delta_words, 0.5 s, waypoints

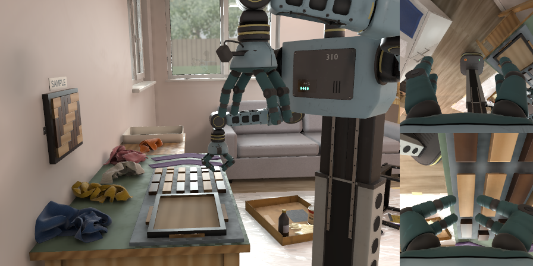R 67 447 1389, 0 100 0, -100 0 -3, 29, tips 19 -22 109, 19 23 109, -19 23 109, -19 -23 109. L 101 95 660, 0 100 0, -66 0 75, 112, tips 19 66 131, 19 -66 131, -19 -66 131, -19 66 131. Camera 491, 0 20 98, 100 2 0

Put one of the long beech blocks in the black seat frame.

R right 1 down 30 near 1 tipaway 0 open 1t500500500i500500500m500500500r500500500 L right 0 tipaway 0
